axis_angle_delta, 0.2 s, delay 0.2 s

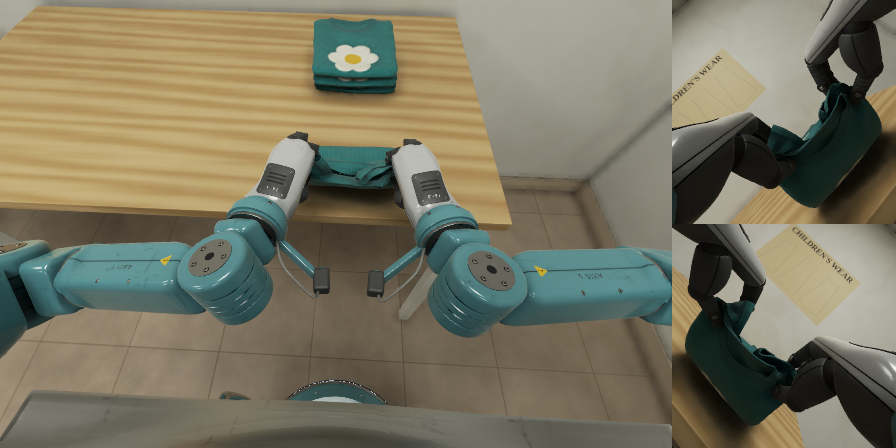R 469 -72 909, 66 7 -75, 73 18 66, 3, tips 15 40 123, 21 58 126, 1 57 125. L 470 61 912, 67 -8 -74, -72 19 -67, 3, tips 17 -42 122, 20 -59 125, 4 -59 125. Base. Camera 169 3 1266, 51 2 -86, 5 -100 0

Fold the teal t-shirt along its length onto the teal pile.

right position: 1.4 0.0 3.6; rotation: -0.04 1.00 0.00 4.7; gripper: 0.0; thumb: 0.5 3.6 -2.0; index: -0.2 -2.9 -1.4; middle: 0.4 -1.5 -0.8
left position: 1.4 0.2 3.6; rotation: -0.04 1.00 0.06 4.8; gripper: 0.0; thumb: 0.4 -3.1 -1.7; index: 0.0 2.7 -1.3; middle: 0.0 1.3 -0.7
base: 0.0 0.0 0.0
